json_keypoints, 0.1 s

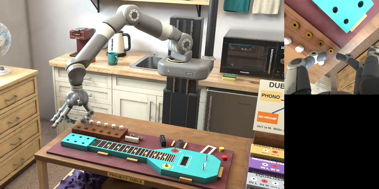R 602 -368 65, 0 0 -100, 60 -80 0, 25, tips 0 -25 158, 30 119 162, 0 23 160, -30 122 160. Base. Camera 1970 448 809, -88 -31 -35, -34 94 2
{"arm": {"points": [601.8, -368.3, 184.9, 588.8, -350.6, 64.8, 615.5, -386.2, 64.9], "thumb": [0.0, -25.2, 158.1], "index": [30.3, 118.7, 162.2], "middle": [0.0, 22.7, 160.4], "ring": [-30.3, 121.7, 159.7]}, "base": [0.0, 0.0, 0.000]}

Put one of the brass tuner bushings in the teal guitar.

{"arm": {"points": [602.3, -367.2, 180.6, 591.9, -352.8, 60.5, 613.6, -381.8, 60.7], "thumb": [0.0, -20.7, 158.1], "index": [30.3, 124.2, 156.6], "middle": [0.0, 17.7, 160.4], "ring": [-30.3, 124.7, 156.7]}, "base": [0.1, 0.0, 0.000]}
